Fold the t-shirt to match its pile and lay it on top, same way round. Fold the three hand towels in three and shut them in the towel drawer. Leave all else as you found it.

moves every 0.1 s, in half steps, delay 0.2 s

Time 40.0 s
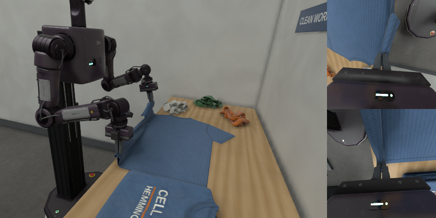C521 R460629441500600500596500472003e376598462 L490609563524597493407525527004e408593606

R517500495 L546498486501500504500
R517502495 L547502484502500506500
R515502495 L547504484502500506500
R513504496 L548504486502500506500
R515504495 L548506486501500504500
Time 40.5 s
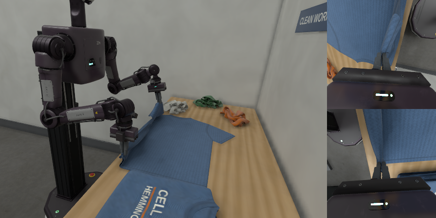C521 R465629440500600500596500472003e381598461 L503609559522597494407523528004e421596599

R513506496 L545508484502500506500
R512506497 L542508486502500506500
R512506497 L540512488502502508500
R511504495 L538520489503500510500
R511506495 L536526487503500510500
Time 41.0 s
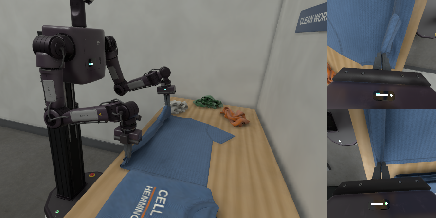C521 R469631438500600500596500472003e385598461 L517612555516599496405516528004e434595590

R512508497 L536532489503500510500
R510508497 L536536489503500510500
R508508498 L535536490503500510500
R508508498 L533536490502500508500
R508510498 L531536491502500506500
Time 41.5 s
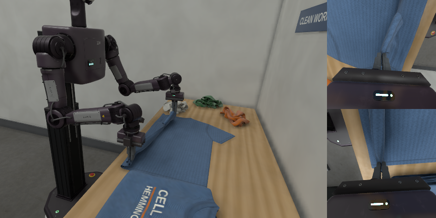C521 R473633437500600500596500472003e388598462 L528621552505600499404505529004e444592581

R508510498 L531536491
R508510498 L531536491500500500500
R508508498 L527536492
R506508498 L525534493
R502508499 L519528494
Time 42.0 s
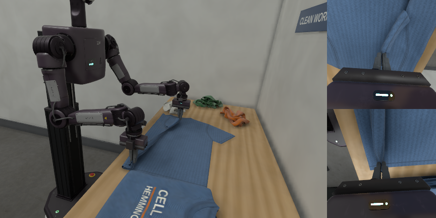C521 R476636436500600500596500472003e391597462 L537631549501600500404500528004e451588572

R500504500 L511518495
L504508499
R498500501
hold
hold
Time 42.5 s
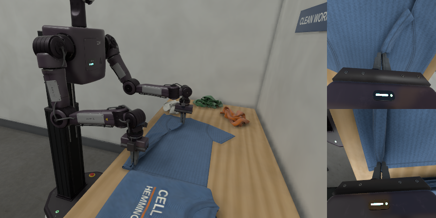C521 R476638436500600500596500472003e392597463 L541637548501600500404501528004e453585568

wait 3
R504498499500500500537 L504498501501500502536
R510496497 L508498500
R513494496 L510498497500500500500
R513492496 L510494497
R512492497 L506490498
